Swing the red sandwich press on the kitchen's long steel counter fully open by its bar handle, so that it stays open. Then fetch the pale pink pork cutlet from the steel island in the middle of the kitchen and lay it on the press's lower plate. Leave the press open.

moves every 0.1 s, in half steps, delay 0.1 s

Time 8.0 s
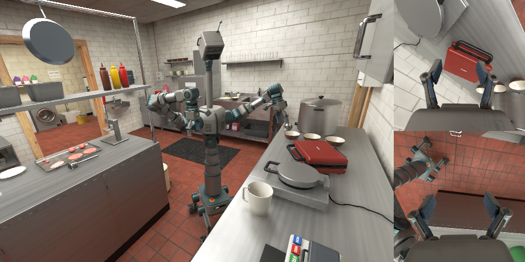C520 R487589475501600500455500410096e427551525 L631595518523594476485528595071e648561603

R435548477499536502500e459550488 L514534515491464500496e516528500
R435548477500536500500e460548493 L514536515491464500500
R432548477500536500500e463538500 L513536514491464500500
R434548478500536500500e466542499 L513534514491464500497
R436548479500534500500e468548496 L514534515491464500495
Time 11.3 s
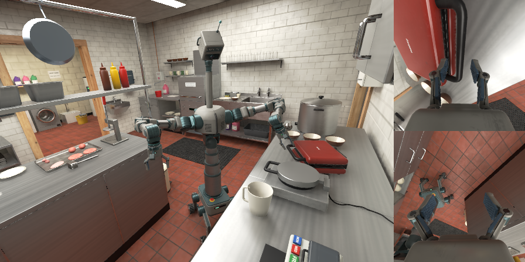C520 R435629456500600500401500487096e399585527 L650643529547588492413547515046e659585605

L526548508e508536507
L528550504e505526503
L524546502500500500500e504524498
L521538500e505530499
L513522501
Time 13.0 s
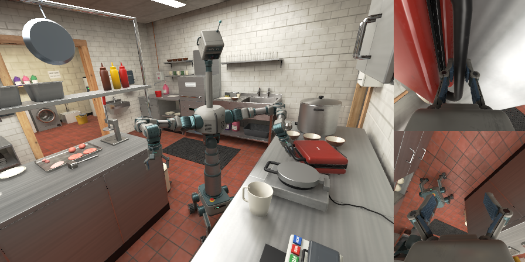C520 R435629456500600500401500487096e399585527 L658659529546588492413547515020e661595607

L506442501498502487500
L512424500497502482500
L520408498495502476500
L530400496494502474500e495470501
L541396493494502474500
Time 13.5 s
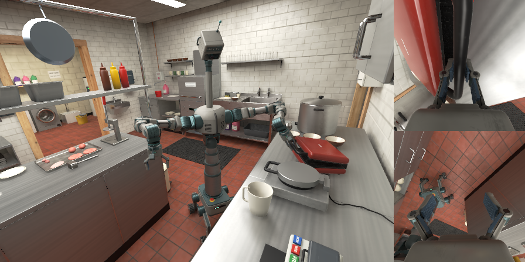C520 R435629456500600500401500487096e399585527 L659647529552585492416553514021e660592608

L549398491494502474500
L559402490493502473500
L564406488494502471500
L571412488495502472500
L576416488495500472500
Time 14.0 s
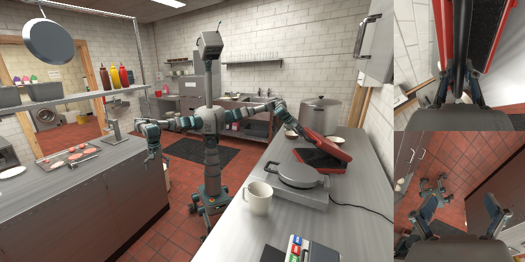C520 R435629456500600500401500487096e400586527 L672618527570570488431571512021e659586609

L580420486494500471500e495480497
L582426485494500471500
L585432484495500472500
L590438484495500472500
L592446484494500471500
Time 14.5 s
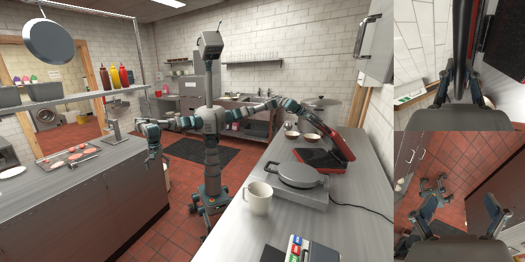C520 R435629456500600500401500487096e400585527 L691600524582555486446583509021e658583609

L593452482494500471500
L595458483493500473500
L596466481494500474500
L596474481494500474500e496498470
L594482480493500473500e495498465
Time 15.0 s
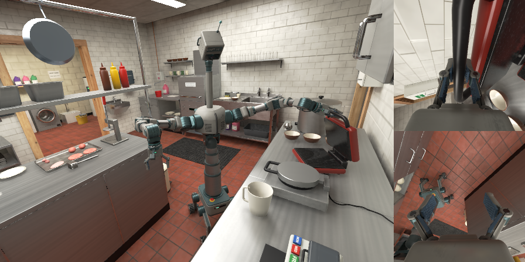C520 R436629456500600500401500487096e399586527 L717588519592536484465593506021e658583605

L586490482494500474500
L576496484494500478500
L561500486496500484500
L546504487496498486500
L531504490495498488500
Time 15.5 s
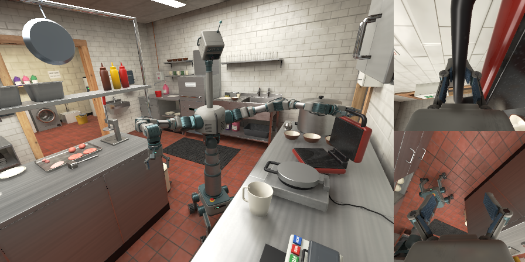C520 R436629456500600500401500487096e399586527 L744586515597515483485599503021e657584597

L518504492
L507504495498500496500
hold
L495502497
hold
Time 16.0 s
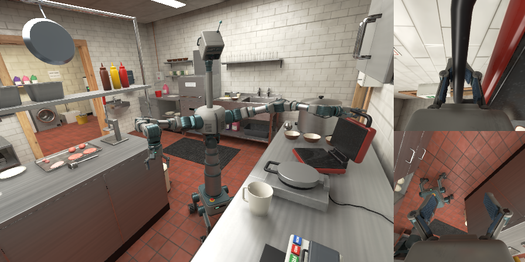C520 R436629456500600500401500487096e399586527 L750586514598510483490600502020e656585593

L495504497498500499522
hold
hold
hold
L494496506
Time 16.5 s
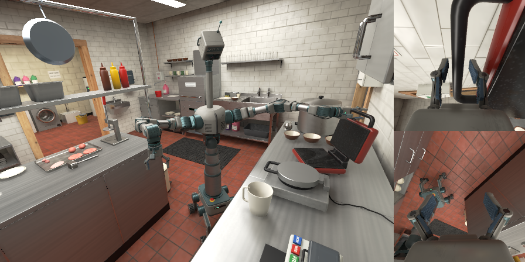C520 R436629456500600500401500487096e399586527 L749587513598509482491600502045e656586592

L472494509
L446492513
L422490520501500503500
L406494527502498508500
L401504536503498518500e505494544
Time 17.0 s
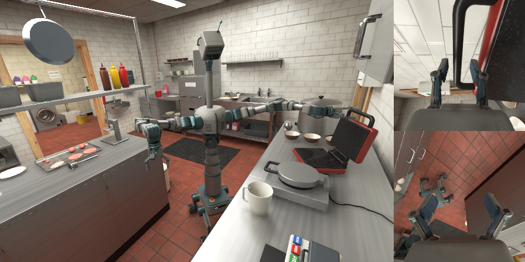C520 R436629456500600500401500487096e399586527 L736586516598511482489599502046e658586600

L406514543505500528500e504496546
L413520547506500533500
L419524548507498536500
L421526549506498538500
L422526548506498538500
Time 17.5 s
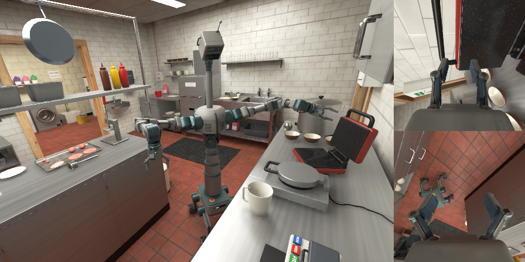C520 R435629456500600500401500487096e399585527 L712592527591538484463593506046e660587614

L431522544506500533500
L445516535506500526500
L468510521504498516500
hold
hold
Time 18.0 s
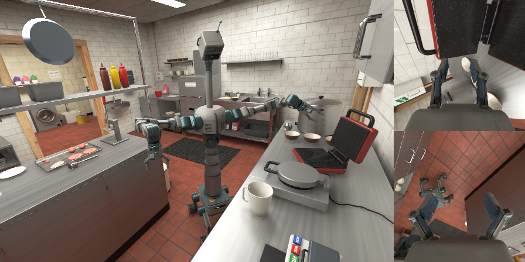C520 R435629456500600500401500487096e399585527 L698596535581558486443582509046e660589620

hold
B500499500
B502496496
B506491490
B511484483
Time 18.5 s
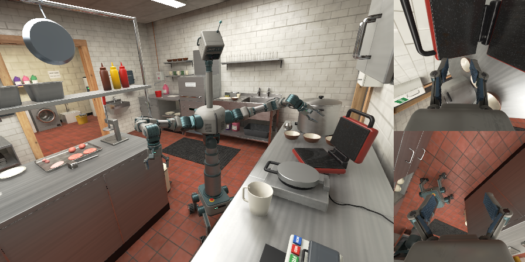C520 R434628456500600500401500488096e399585527 L697597534580558485443581510046e659589618

B515477476
B519471469
B522466462
B525460456
B528456451
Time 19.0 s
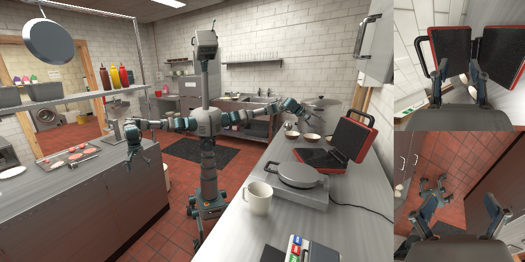C520 R406629453500600500400500500096e381586528 L676597499578558476444581517046e650588591

B531452447
B533448443
B534445439
B535443437
B537441436
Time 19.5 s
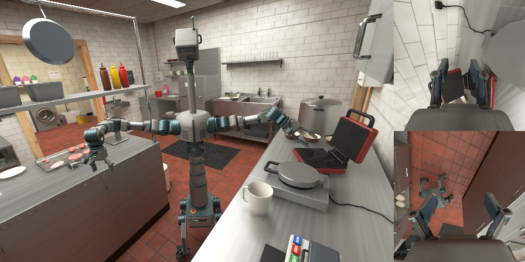C520 R359629455500600500402500519096e346586534 L633597449572558462448581527046e622588540

L497494505 B537440435
B537440434
B536441435
B535442437
B534445440
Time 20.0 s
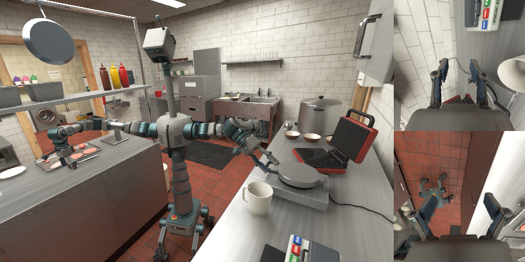C520 R294629474500600500411500545096e308586551 L557597394559558444458581540046e577588489

B533448443
B530452446
B527456451
B525461457
B522466463
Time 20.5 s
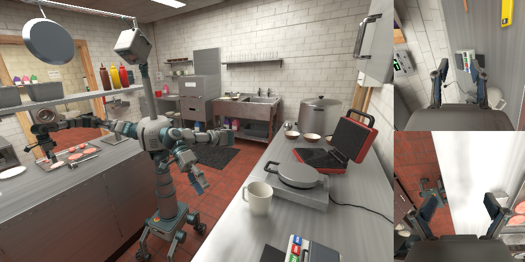C520 R254629497500600500421500561096e279586573 L496596369548558434466581547046e529589455

B518472469
B514478475
B511485482
B506491490
hold
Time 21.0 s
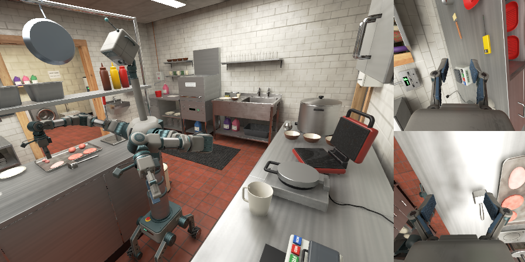C520 R231629515500600500428501570096e266585587 L457596360540558429472582550046e501589442

hold
hold
hold
hold
hold
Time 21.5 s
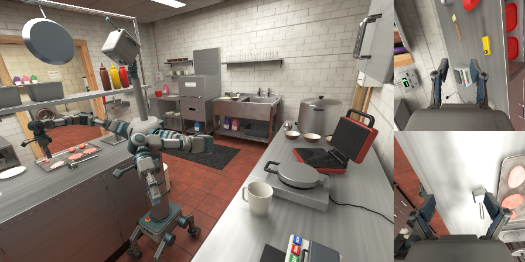C520 R233629515500600500428500570096e265585587 L459597359539558429472581551046e500589442

hold
hold
hold
hold
R486504520500496500492
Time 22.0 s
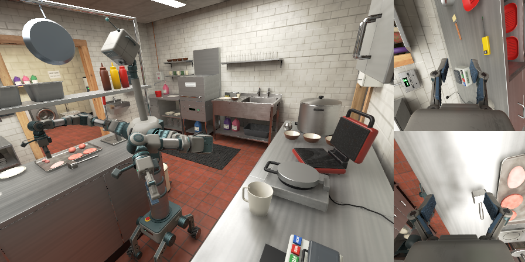C520 R232629515500600500428500570096e265585588 L458596360539558429472581551046e500589442

R473510540500494500500
R457518559500492500500
R446522570500488500500
R443524576500486500500
R442524577500488500500
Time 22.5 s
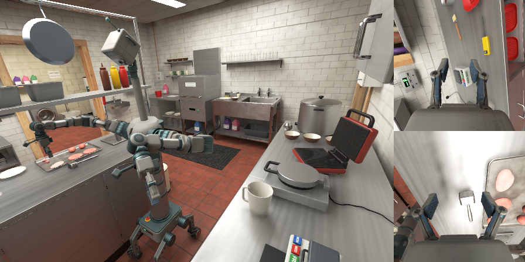C520 R221634528500600500423500564088e266591593 L458596360539558429472581551046e500589442

R442524577500488500500
R443524576500488500500
R441524575501486503500
R441526575501486503500
R445534572502490501500
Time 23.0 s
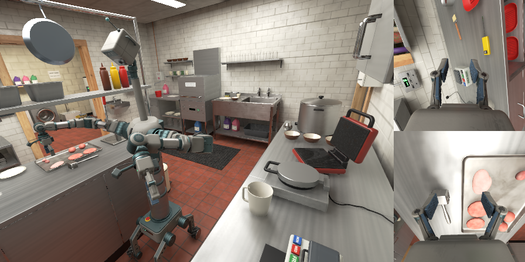C520 R206640547501600500416501555088e267597599 L458596360539558429472581551046e500589442

R451542566502492501500
R461544552
R474540533499498502500
R488522516
R497504505501500503500
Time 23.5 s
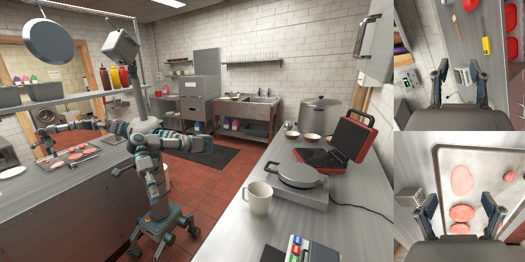C520 R193653563501600500413501549088e266599598 L458596360539558429472581551046e500589442

hold
hold
hold
hold
R505494499
hold
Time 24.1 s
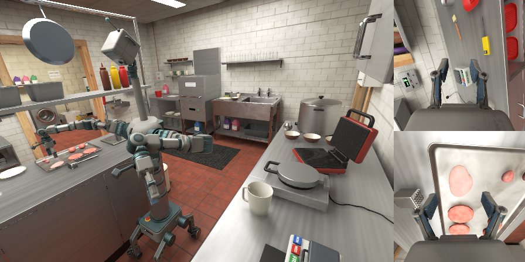C520 R193653564500600500413500549088e266599598 L458596360539558429472581551046e500589442

hold
hold
R500520504
R498542508500502500500
R498550508
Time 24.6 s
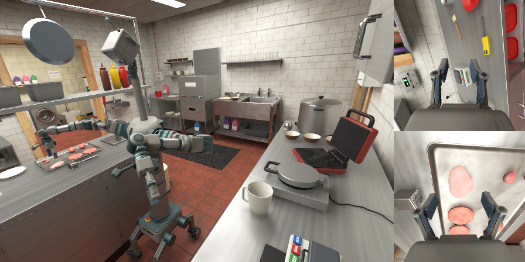C520 R193657564500600500413500549088e266600598 L458596360539558429472581551046e500588442

R499550506
R501544505
R502538504
R502534501
R502530501
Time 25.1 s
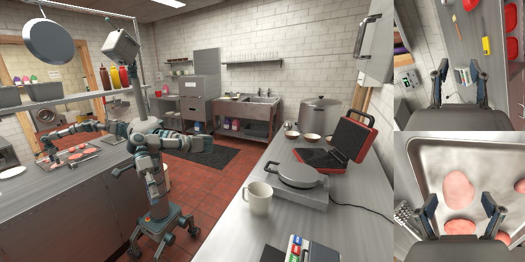C520 R192670565500600500413500550088e265603597 L458596360539558429472581551046e500589442

R503516502
hold
hold
hold
R503496499498500499483
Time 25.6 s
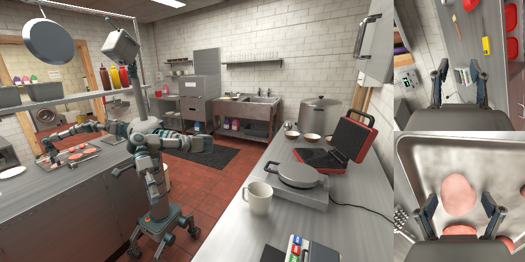C520 R192674565500600500413500550088e265604596 L458596360539558429472581551046e500589442

hold
hold
hold
R502496501502500501497
hold
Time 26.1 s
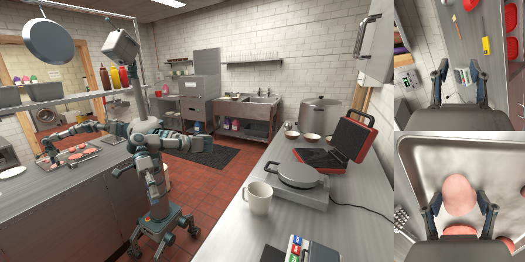C520 R192674565501600499413501550072e265604596 L458596360539558429472581551046e500589442

hold
R503474502
R503446502
R506422497
R509408492
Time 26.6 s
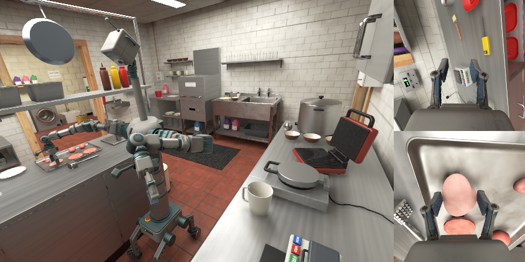C520 R192667565500600500413500550071e265603597 L457596360539558429472582551046e500589442

R519406479
R531412462
R542426446
R551442435
R557458429
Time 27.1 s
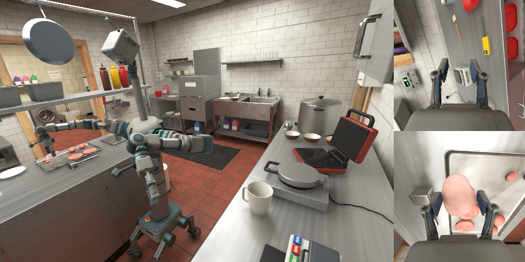C520 R198646557500600500413500550071e266599599 L458596360539558429472582551046e500589442

R560466424
R561468422
R561468422
R560470424
R560470424
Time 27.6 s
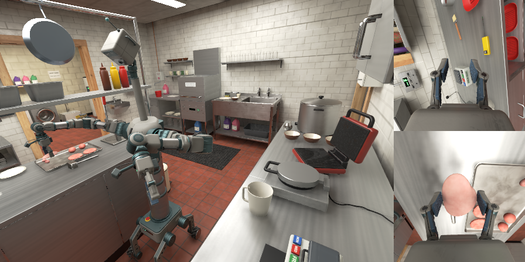C520 R213637537500600500413500550071e266596596 L458596360539558429472581551046e500589442

R560470424
R559470425
R551474435
R540480449e496476463
R523486472
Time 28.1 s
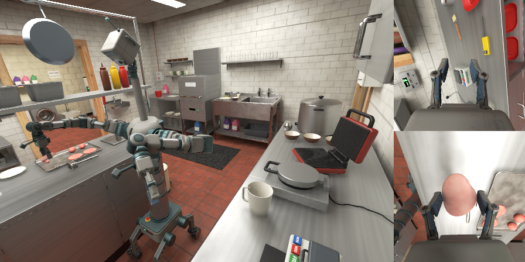C520 R229630515501600500413500550071e264591587 L458596360539558429472581551046e500589442

hold
hold
hold
hold
hold
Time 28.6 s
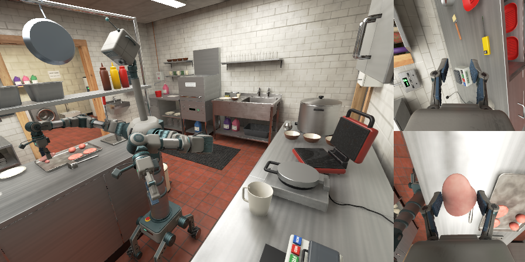C520 R230629513501600500413501550071e264589584 L458596360539558429472581551046e500589442

R500498504
hold
R501496503499502502500
hold
hold
hold
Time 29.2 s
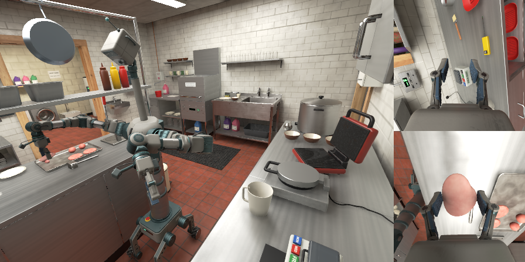C520 R230629513500600500414500551071e264590585 L458596360539558429472581551046e500589442

B500501502
B500503507
B501506512
B501509516
B501511521
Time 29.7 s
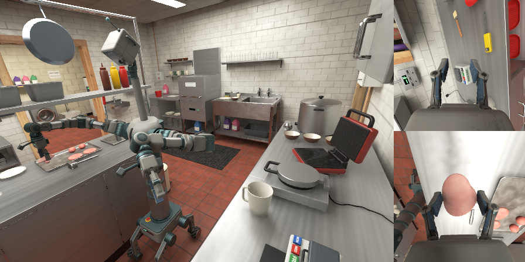C520 R231630509500600499413501549071e264590581 L462596361541558429471582550046e503589443

B501514526
B501516531
B501518535
B501520540
B501523544
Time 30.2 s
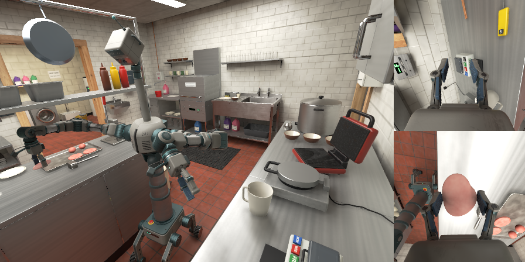C520 R244629484500600500407500538071e267589562 L491596364549558435465581546046e519589450

B501525548
B501527552
B501528556
B501530559
B502532563
